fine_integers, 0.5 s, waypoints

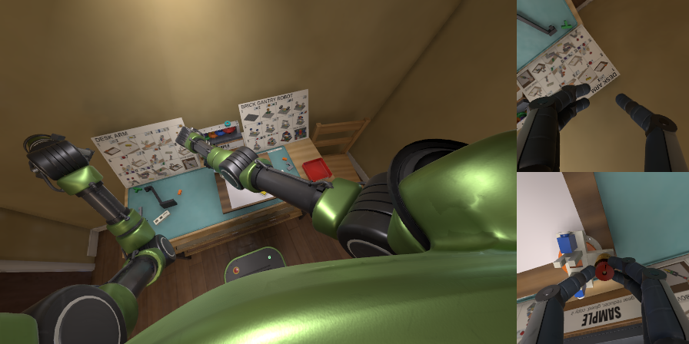R 631 31 114, 0 -1 -100, 25 97 -1, 17, tips 0 -18 144, 12 15 146, -12 18 146. L 634 445 421, 63 21 -75, 40 74 54, 36, tips 0 27 145, 12 -26 146, -12 -26 146. Base. Camera 99 -18 891, 47 -17 -87, -33 -94 0
63077,3124,11368,-3945,-31156,90,1741,0,-1781,14412,1152,1530,14582,-1152,1811,14612,63411,44506,42147,7795,23766,5628,3617,0,2719,14536,1152,-2590,14630,-1151,-2627,14648,0,0,0

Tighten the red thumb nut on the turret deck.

63311,2934,11565,8425,-30216,-26,2501,0,-2128,14411,1151,1849,14600,-1151,2191,14623,63413,44441,42170,7795,23766,5631,3628,0,2636,14532,1151,-2634,14625,-1151,-2637,14642,-7,-10,-3
